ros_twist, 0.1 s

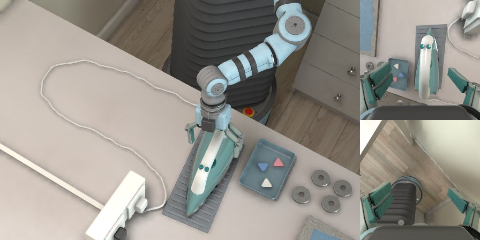R 454 -212 150, 0 0 -100, 0 -100 0, 120. L 273 637 180, -4 31 -95, 81 -55 -21, 120. Camera 620 1330 1623, -17 -48 -86, -97 24 5

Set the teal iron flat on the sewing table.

right_twist: {linear: {x: 0.000, y: 0.000, z: 0.000}, angular: {x: 0.00, y: 0.00, z: 0.00}}
right_gripper: {position: 0.120}
left_twist: {linear: {x: 0.000, y: 0.000, z: 0.000}, angular: {x: 0.00, y: 0.00, z: 0.00}}
left_gripper: {position: 0.120}
